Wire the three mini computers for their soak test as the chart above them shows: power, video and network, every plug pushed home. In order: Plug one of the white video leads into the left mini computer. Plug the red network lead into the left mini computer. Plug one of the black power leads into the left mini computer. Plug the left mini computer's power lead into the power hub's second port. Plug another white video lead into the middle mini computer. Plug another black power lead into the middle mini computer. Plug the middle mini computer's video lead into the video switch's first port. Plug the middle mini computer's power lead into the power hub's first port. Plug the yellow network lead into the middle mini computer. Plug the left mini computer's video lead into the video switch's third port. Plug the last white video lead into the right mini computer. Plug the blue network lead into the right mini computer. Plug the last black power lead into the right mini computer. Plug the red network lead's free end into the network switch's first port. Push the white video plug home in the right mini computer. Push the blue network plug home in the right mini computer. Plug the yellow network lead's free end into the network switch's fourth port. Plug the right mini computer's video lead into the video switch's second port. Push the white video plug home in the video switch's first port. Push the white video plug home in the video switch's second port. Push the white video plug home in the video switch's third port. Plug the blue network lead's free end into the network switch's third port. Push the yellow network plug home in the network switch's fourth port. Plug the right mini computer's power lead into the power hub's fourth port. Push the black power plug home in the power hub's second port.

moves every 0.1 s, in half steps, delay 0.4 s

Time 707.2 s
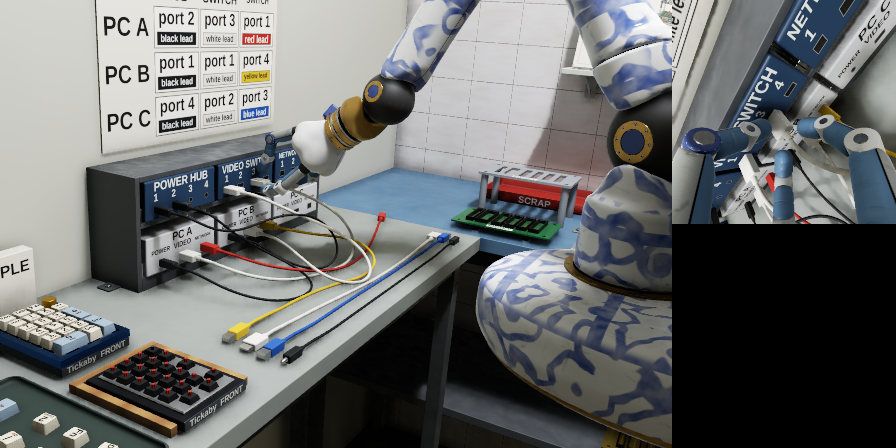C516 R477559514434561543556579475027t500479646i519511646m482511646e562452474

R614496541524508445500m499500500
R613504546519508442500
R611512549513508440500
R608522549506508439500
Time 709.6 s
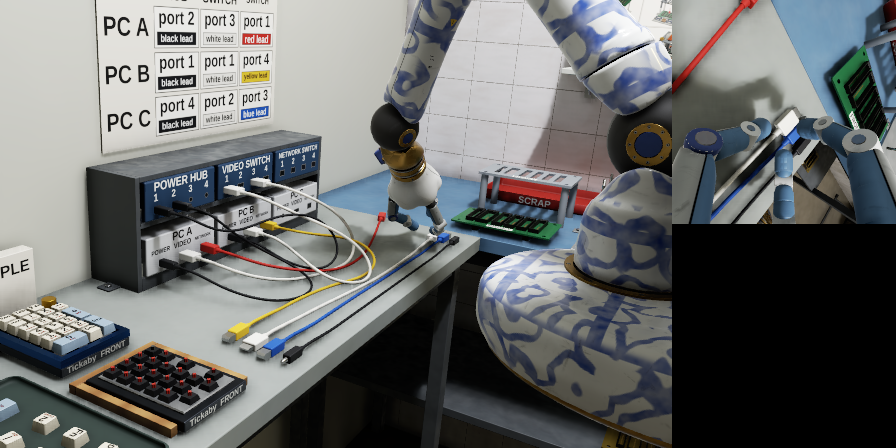C516 R541583539533576557594467489028t500478647i519511647m481511646e545463477

R497500500
R492496504
R484498508
R482500511
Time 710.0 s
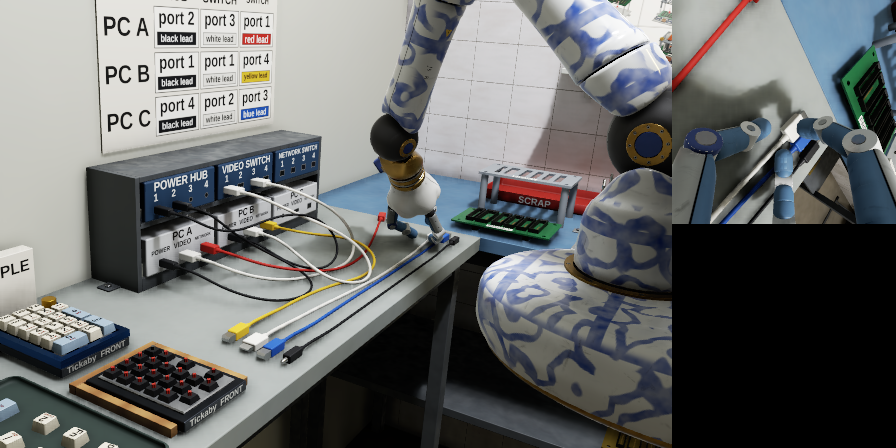C516 R541586540533576557594467490028t500478647i519511647m481511646e543465478

R482500511
R482500511
R483500510
R488500506
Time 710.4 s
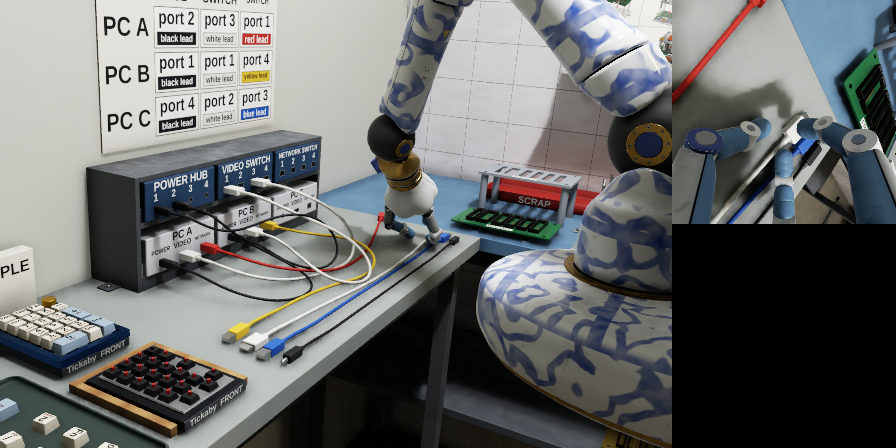C516 R539586541533576557594467490028t500478647i519511647m481511646e543466479

R498498503499500502500
R505492504483500510500
R511486506466500519500
R514486511458500526500
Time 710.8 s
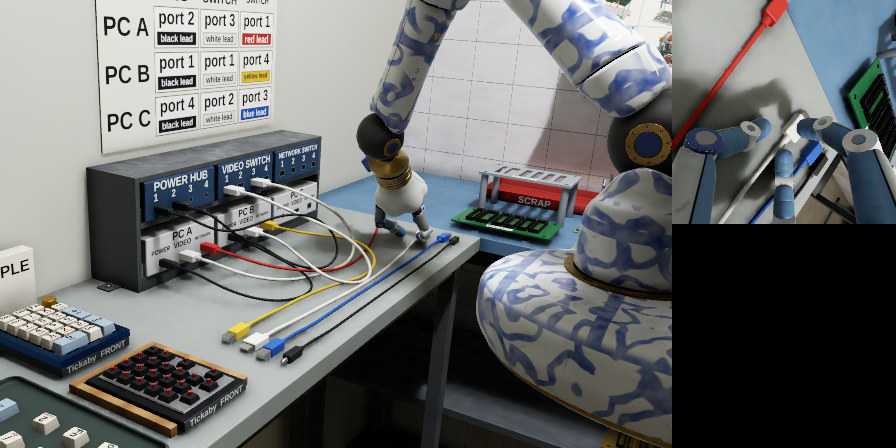C516 R535586543533576557594467490028t500478647i519511647m481511646e542467480

R516488512455500526500
R519492512455500526500
R520496513455502526500
R520500513455500526500e610524570
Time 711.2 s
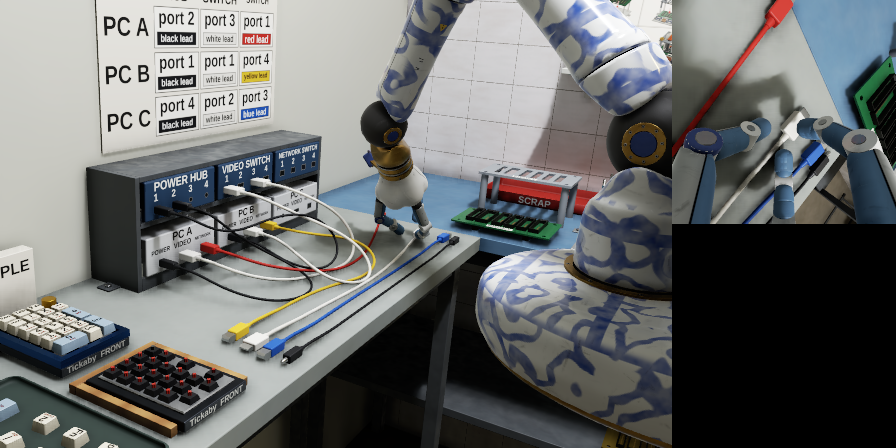C516 R536584544526586545596474494028t500478647i519511647m481511646e554462485

R519502512458500526500e611536569
R514500508471500518500e576530545
Re534514518
hold
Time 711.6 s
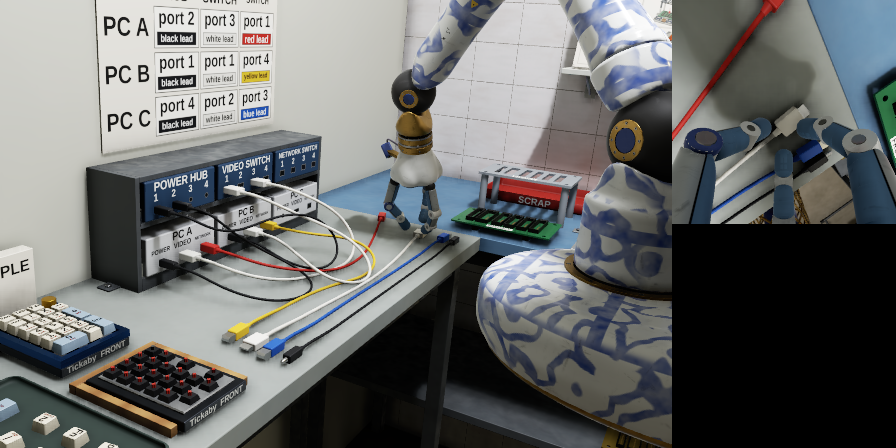C516 R539583545510598516599490499028t500478647i519511647m481511646e575463498

hold
R498502506500494500500
R494506511500488500500e509514514
R494508511500484500500e515518516
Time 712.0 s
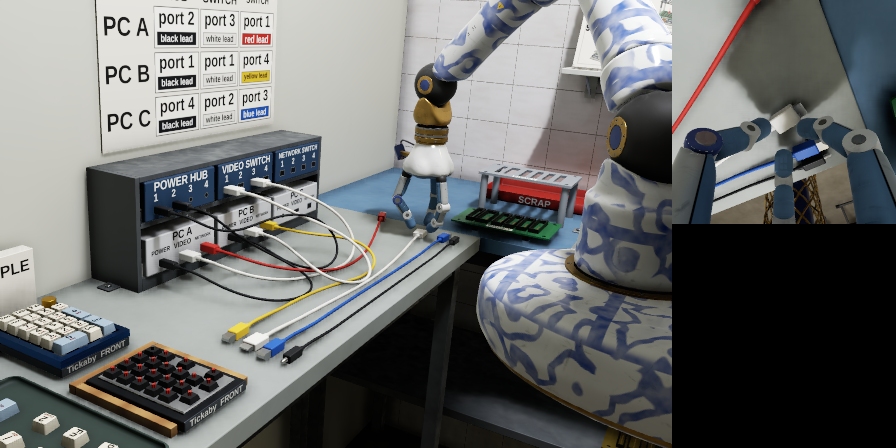C516 R541583546500600500600500501028t500478647i519511647m481511646e584467503

R500508507500486500500e515514514
R499508502500490500500
R499512502
R500512500
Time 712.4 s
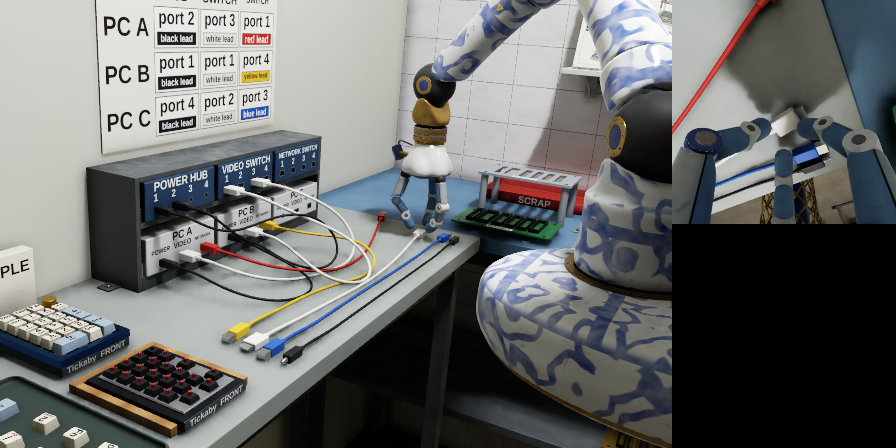C516 R540584548500600500600500506028t500478647i519511647m481511646e586469506

R500512500
R500510497i500499500
R500512497t500503500i501500501m502499501
Rt500505500m504498500
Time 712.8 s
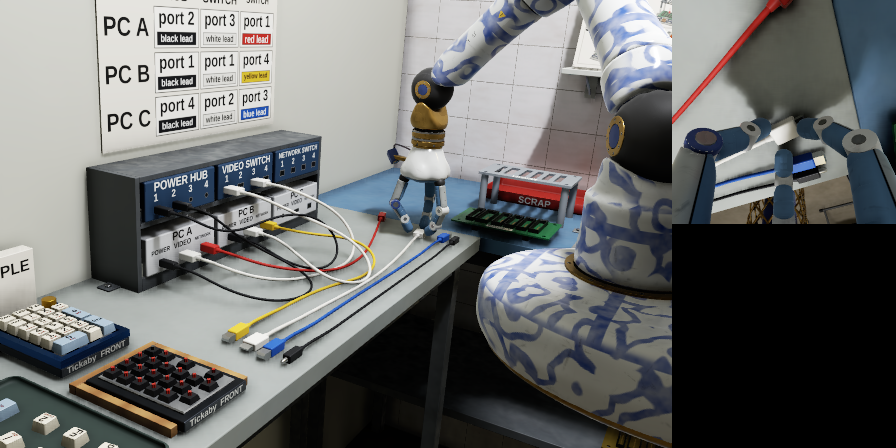C516 R540586548500600500599500512028t500478647i519511646m481511646e587471507

Rt500506500i502501501
Rt500503500m505497500
Rt500503498i499499500m504498498
Rm504497498
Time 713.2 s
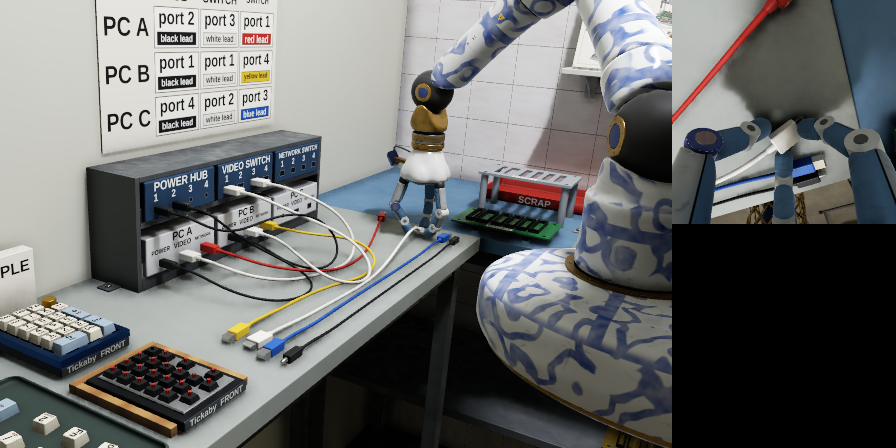C516 R540587549500600501599500512028t500478647i519512645m481511647e586471507

hold
hold
hold
R500502497512500494500
R498498496530500487500
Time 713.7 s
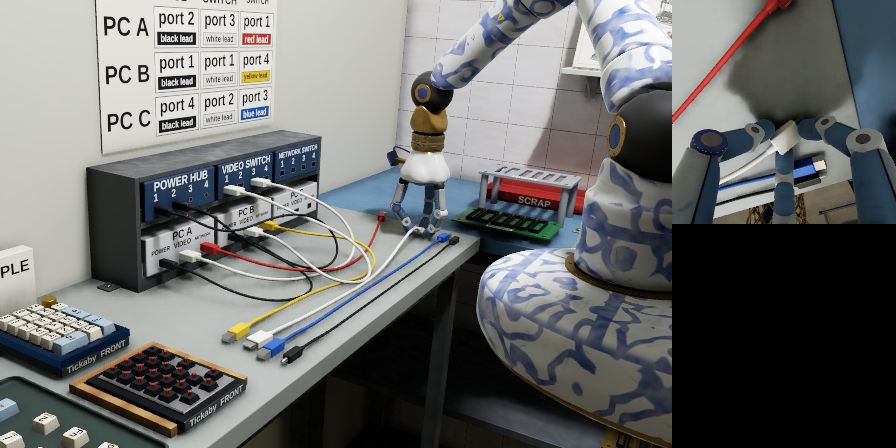C516 R540587549500600501599499512024t500481646i519512645m484510647e586471507

R496496495538500483500m503498499
R498494493540500483500
R498494493540500483500
R496494492540500483500
R496496495542500481500
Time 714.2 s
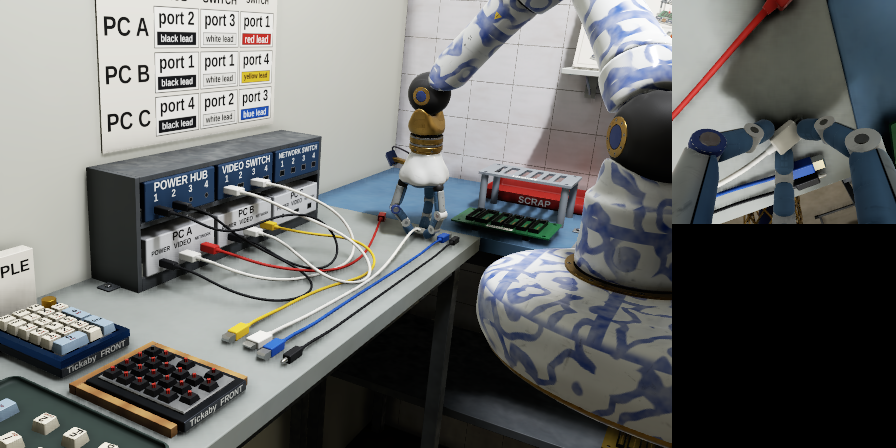C516 R540587549506599514599492511024t500481646i519511645m484510647e577466501

R496496495542500481500
R495498494542500481500
R496498495540500483500
R496500495542500481500
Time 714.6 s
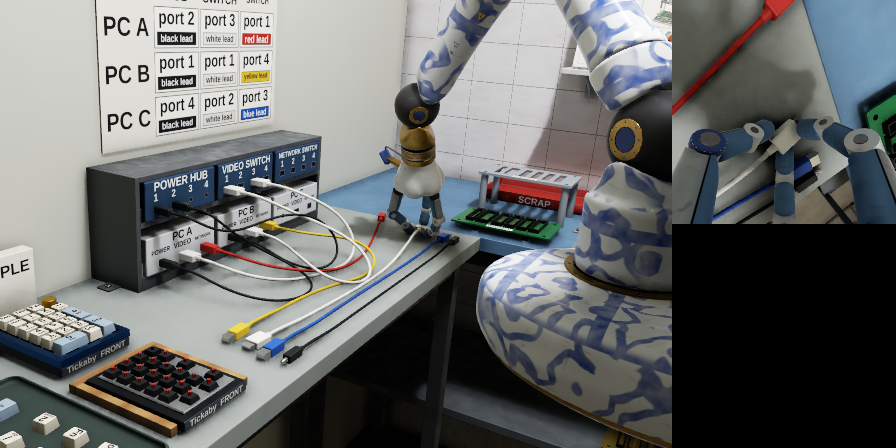C516 R540586548516591537598480508024t500481646i518511645m484510647e564462493

R498500493542500481500
R495502494543500483500
R495500494539500485500m502496498
R495500496526498489500
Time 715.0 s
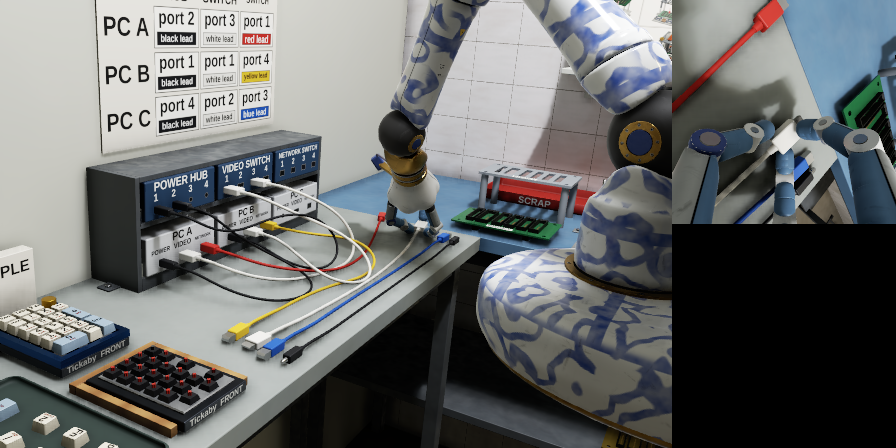C516 R540586547527572563594465499023t500481646i518511645m484510647e545467484

hold
hold
hold
R500498500t500503499i499499500m503495498
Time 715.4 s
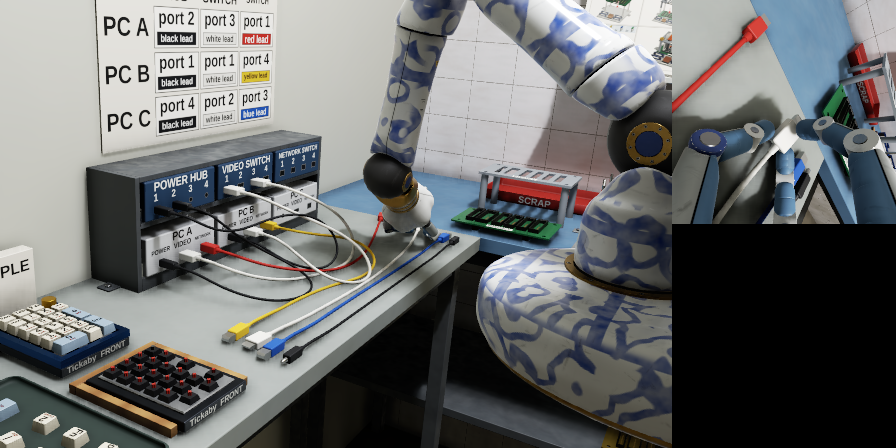C516 R539586546534549580589457488023t500481646i518511645m484510647e534477481

Rt500506498i494496498m508493496
R501496498t500509496i491495496m511491494
R500494500
R500492500t500510496i495497497
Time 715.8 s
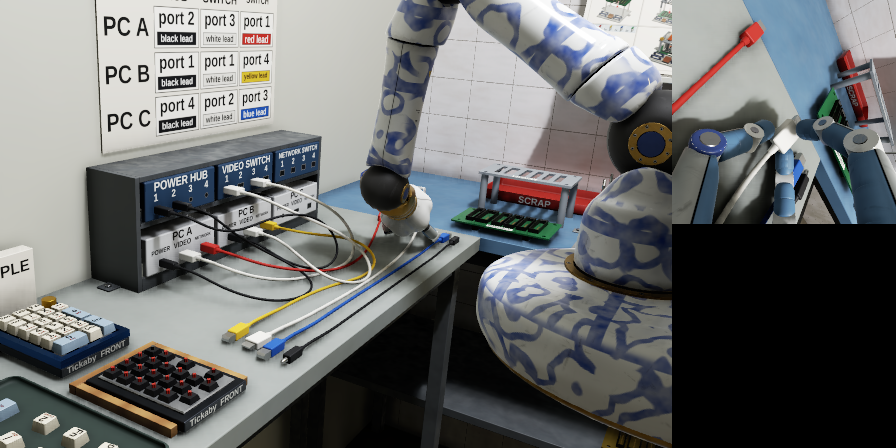C516 R539585547534547581589456488023t500481646i518511645m484510646e533477481

R500492500t500511495i496497498m512488492
R500490500t500513494i495496497m515487490
R500490500t500514493i494496497m516485489
Ri495497498
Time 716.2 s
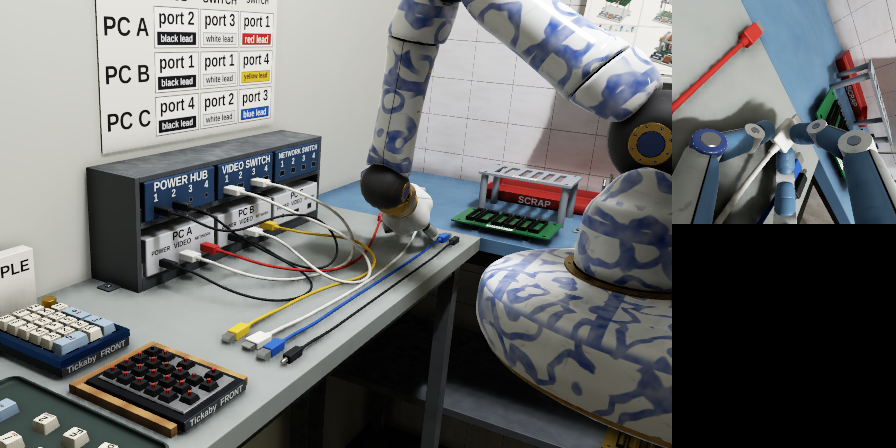C516 R539584546534547581589456488016t500482646i511507642m486510646e534476481

Rm515484489
Ri497499499
hold
R500494500
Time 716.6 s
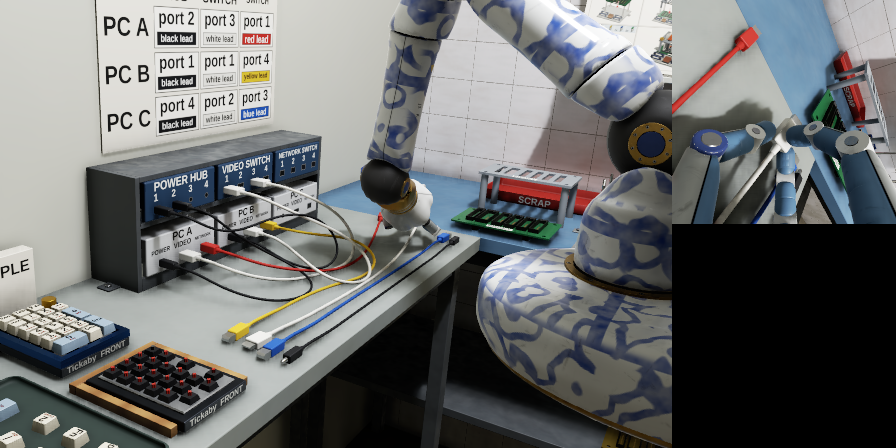C516 R539583546534547581589456488014t500483646i509505641m486510646e534475480

R500468500500490500500m514483489
R497438498497476500500
R490416493496462502500
R480410493493454502500m514482488
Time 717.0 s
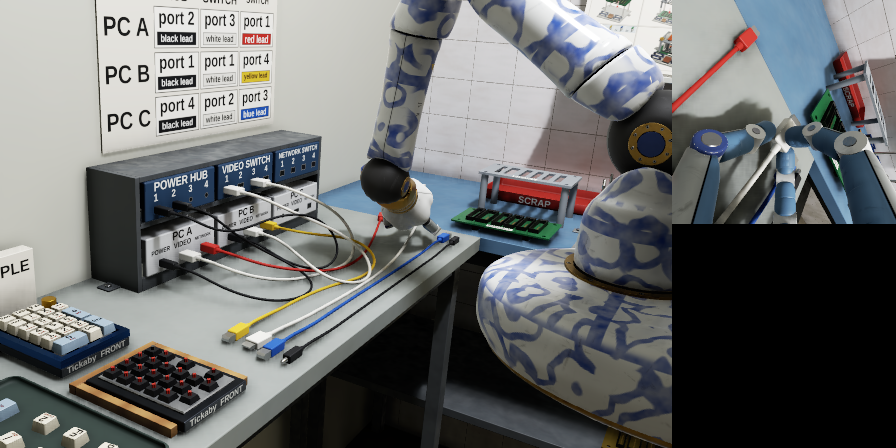C516 R539583546534547581589456488013t500483646i509505641m486510646e535475480

R469420492493450502500t500515493i497499499m515481488
R460434490494450501500t500517491i495498497m518480485
R448454489494450501500t500520490i493496496m520479483
R441468488493450500500t500521489i492496496m521478482
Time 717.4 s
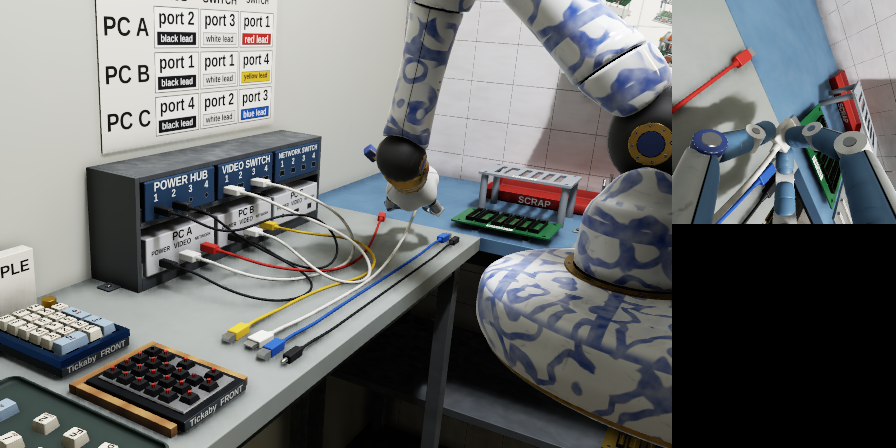C516 R537569546517549585590457507013t500483646i508505641m486509646e547459473

R436486489493448500500i493496496
R432500491493448500500t500520489i494497497
R429518494493448500500
R428532496494448498500
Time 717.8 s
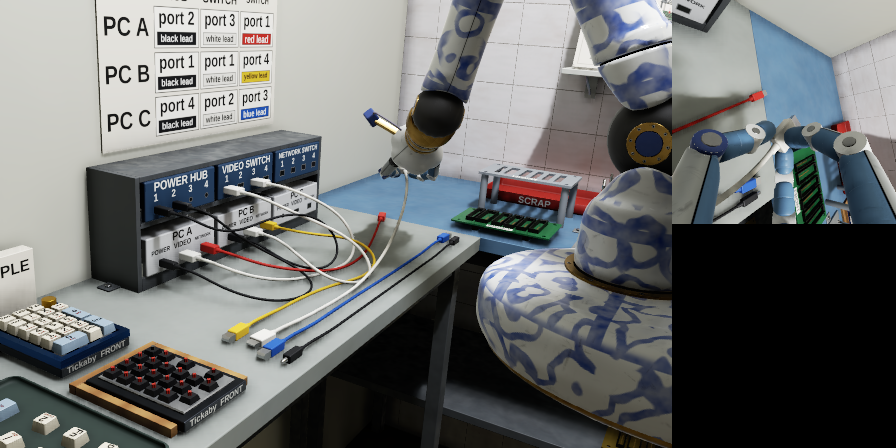C516 R529557544490552585583458536013t500483646i508505641m485509646e558451467

R430546500494448498500
R429560504492448497500i496498498m520477482
R434572511492448497500
R442578514494452498500
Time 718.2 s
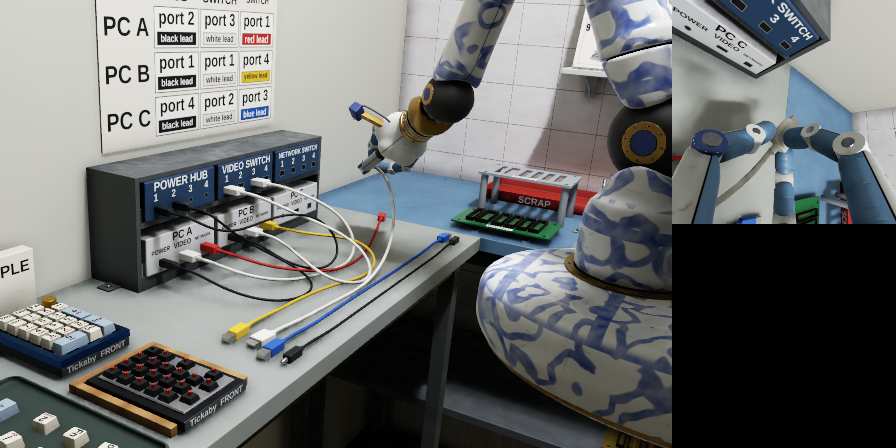C516 R514557541462556573564459565012t500483646i507504641m485509646e563449469

R454572515496466499500
R465560513497480500500t499520489i497498499
R480538507499490502500
R494516505499496502500
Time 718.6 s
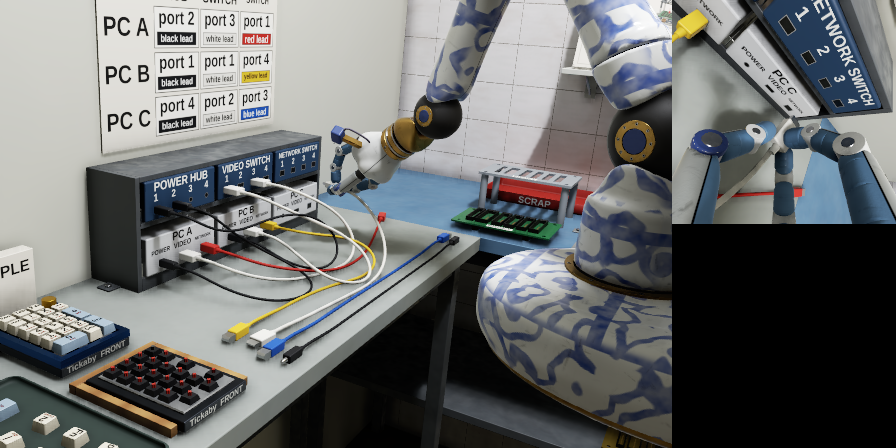C516 R498571542439561550532461586012t500483646i507504641m485508646e561461489

R500502500t499518491i501500501m518478485
Rt499515493i505502503m514482489
Rt499515493
Rt499517491i504502502m516482487
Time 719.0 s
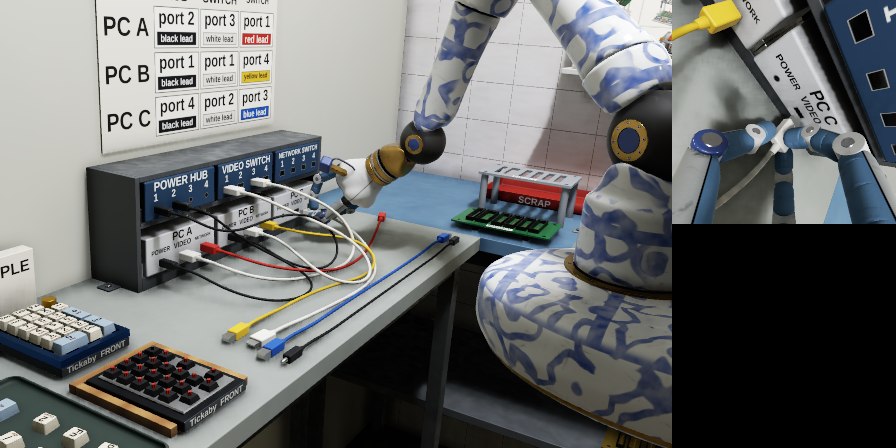C516 R492581544433562541520462590012t500483646i507504641m485508646e560468496

Rt499517491i500500499
Rt499515492i501501500m514484489
R497500500498498496500t499511495i504502502m511488493
R495500504496494492500t499513494i502501501m513486491
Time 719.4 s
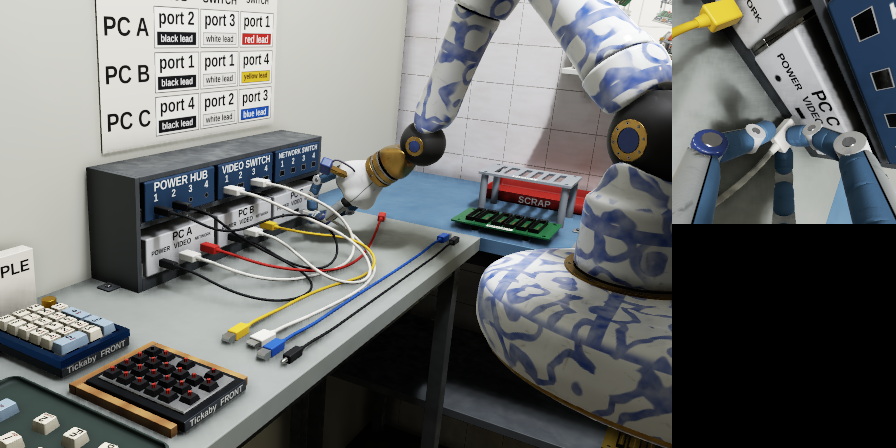C516 R492581544433562541520462590015t500483646i511506644m485509646e560468497

R494498505496492489500t499511495i497498498m511488493
R496498505494494491500
R496498505496496495500
R498500503498498496500t499512494i499500499m512485491
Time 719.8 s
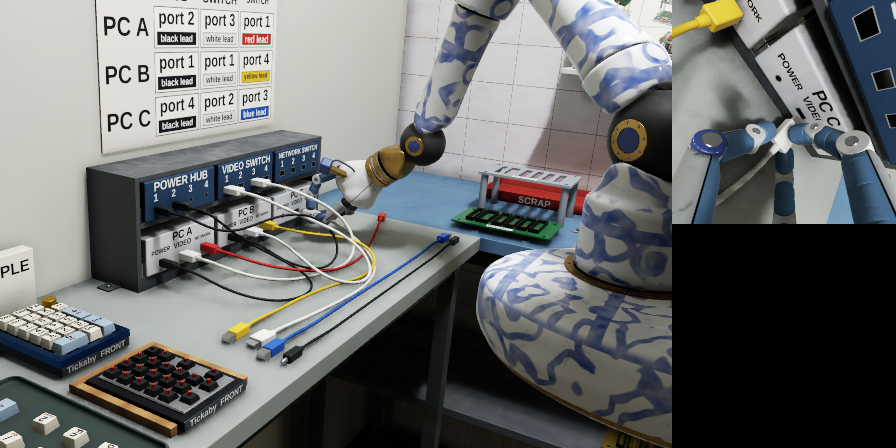C516 R491581544433563540518463591017t500483646i513507644m486510646e561468497

R496500502t499514493i497499498m514483489
Rt499515492i496498498m515482488
Rt499515492
Rt499516492
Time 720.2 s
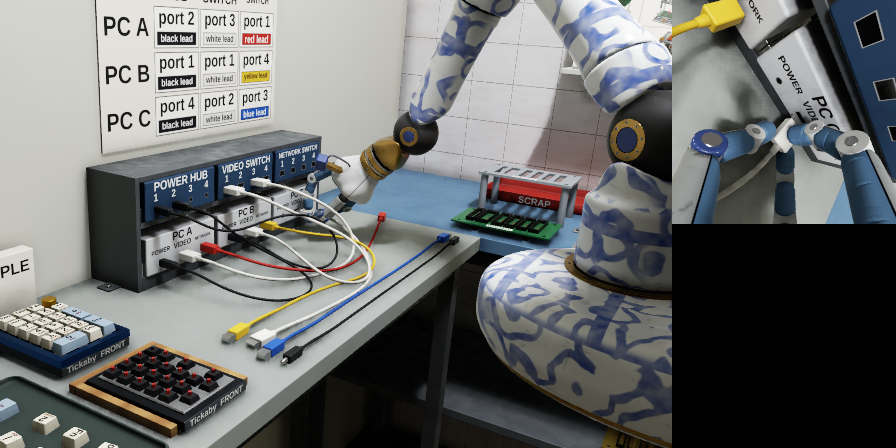C516 R490581545435568535513464592015t500483646i510506643m486510646e562468498

Rt499516492i498499499m515482488
R501500498500502503500
R501500498504504505500t499516492i499500500m515481488
R499500502504504505500
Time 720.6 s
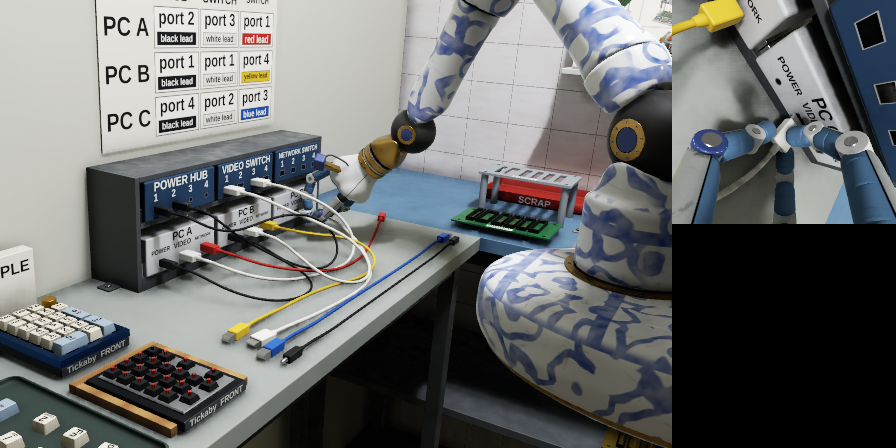C516 R490581545436568535512464593014t500483646i509505642m486509646e562468498

R496500502
R495500504
R495500504t499516492i500500501
R491498506
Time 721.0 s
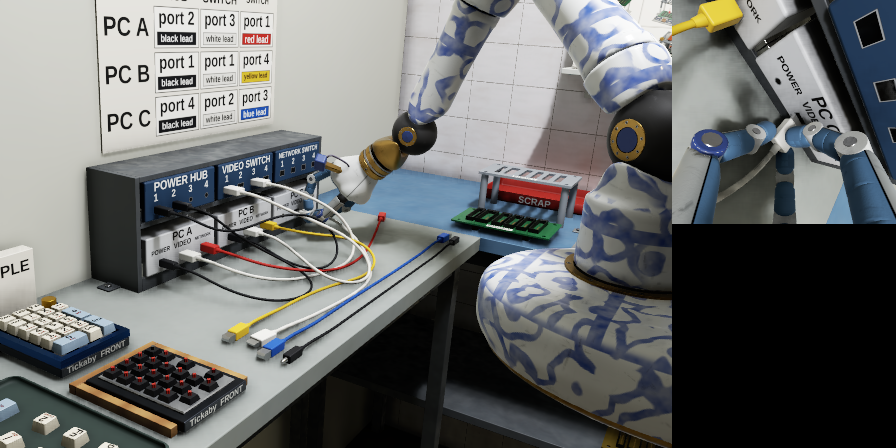C516 R490581545435567536514464592014t500483646i509505642m486509646e562468497

R490498507t499518491i498498499m518480486
R491498506t499520489i495497497m520479483
Rt499522488i493495495m523478481
R494498505t499520489i493496496m522479482
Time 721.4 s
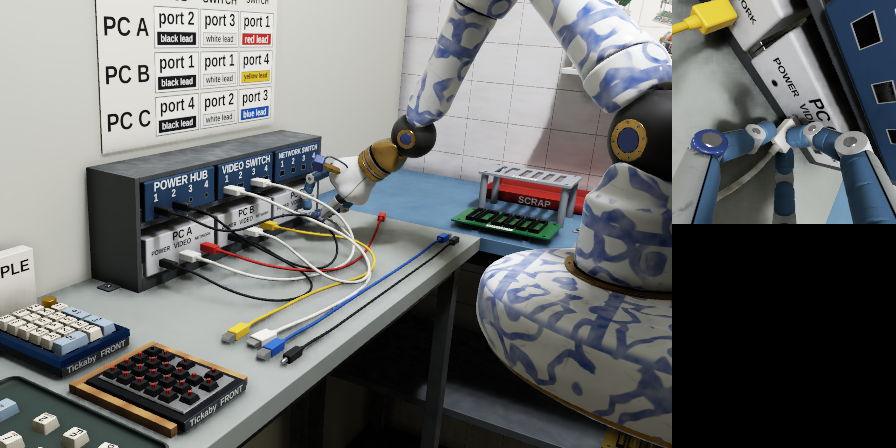C516 R489581545435566537516463592014t500483646i509506642m485509646e561469497

Rt499520489i494496497m521479483
Rt499521489
Rt499521489i496497498
R494502505t499521489
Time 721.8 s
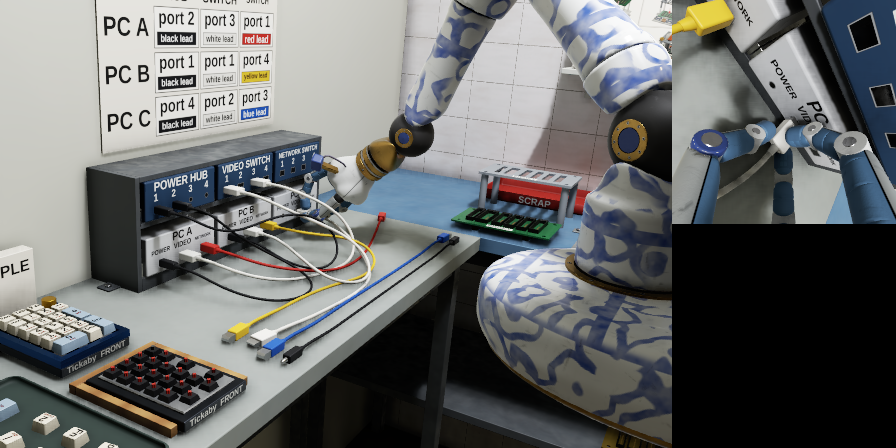C516 R489581546435566537515463592013t500483646i508505641m485508646e560469497

Rt499521489
R491500506t499521488i497498498
R491498506t499521488
Rt498521489i498498499
R492500507t498521488
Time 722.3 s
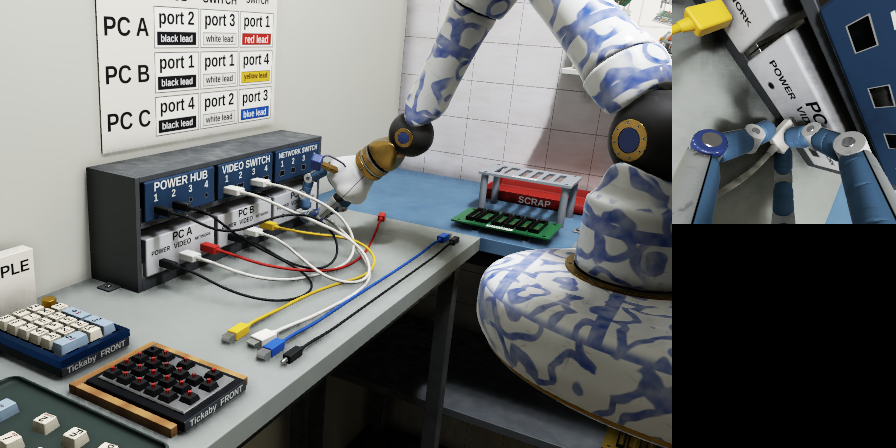C516 R488581546435566537515463592013t500483646i508504641m485508646e560469498

Rt498521488
Rt498521488
Rt498521488i499499500m521479482
Rt498521488
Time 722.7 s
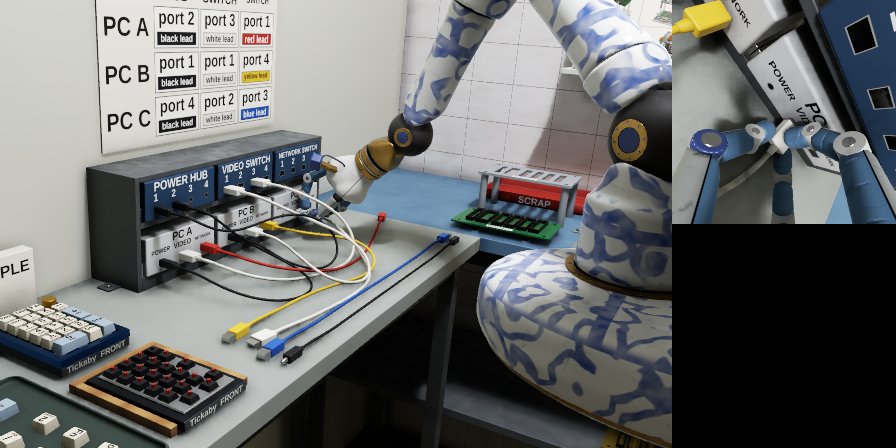C516 R488581546435566537515464592013t500483646i508504641m484507646e560469498

Rt498522488
R491498508t498522488i500499500
R492498511t498522489i500499501
R493496510t498522488
R493496510t498522488
Rt498522488
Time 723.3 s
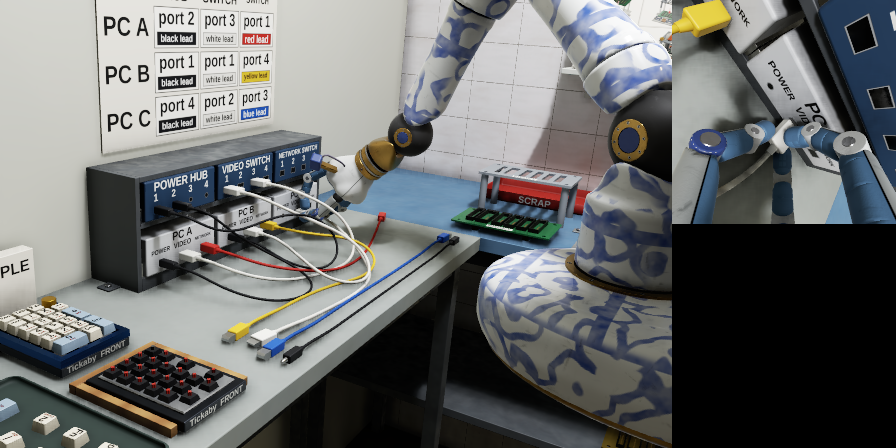C516 R488581546435566537515464592013t500482646i508504641m484507646e560469498

R490498510t498522488
Rt498522488
Rt498522488
Rt498522488
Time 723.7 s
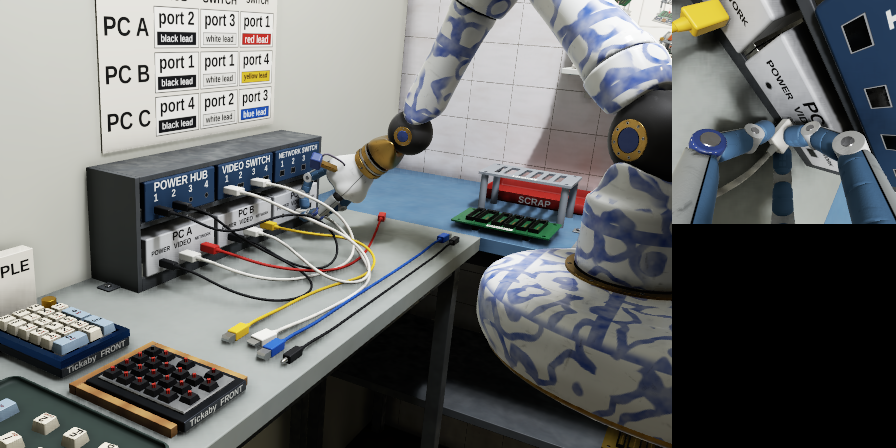C516 R488581546435566537515464592013t500482646i508503642m485507645e561469498

Rt498522488m521480483
R491498508t499515493m515488490
R496498505t500504499m504496498
R500498503t500499500i501500500m499500500
Rt500499500i502501500m499500500
Rt500499499m498501500
Rt500499499i503502500
Rt500498499m498501499
hold
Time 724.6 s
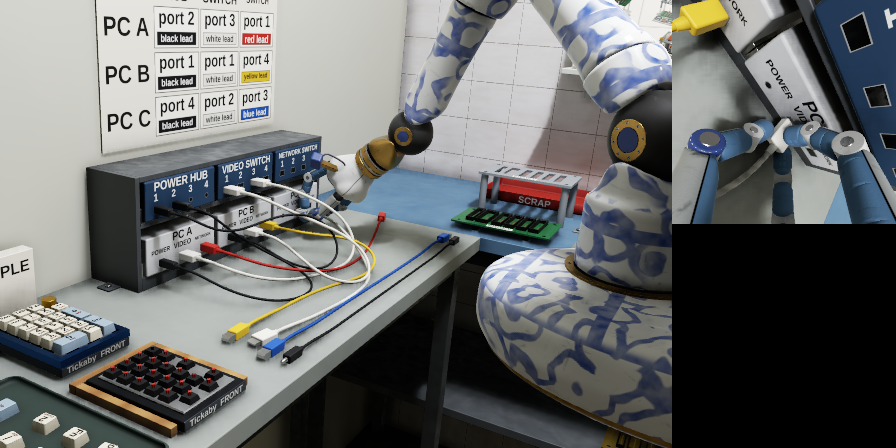C516 R488580547435566537515464592015t500480647i508503642m484508646e561469498

R504502498502500504500
R514504491509500514500
R522508484515498524500t500501500i503502501m499501500
R522510484518498529500i504503502m499501501
